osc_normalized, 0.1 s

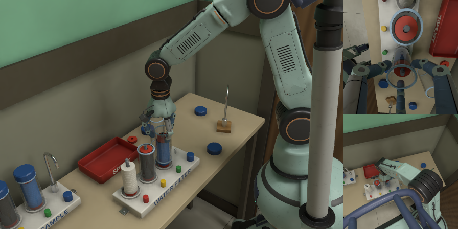R 378 57 984, -1 0 -100, 69 -72 -1, 51, tips 0 -31 146, 30 18 146, -31 18 146. Base. Camera 66 868 1619, 27 -80 -54, -95 -31 -2

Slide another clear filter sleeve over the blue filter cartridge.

[0.000, -0.003, -0.012, 0.000, 0.000, 0.000, 0.49, 0.000, 0.000, 0.000, 0.000, 0.000, 0.000, 0.000, 0.000, 0.000, 0.000, 0.000, 0.000]
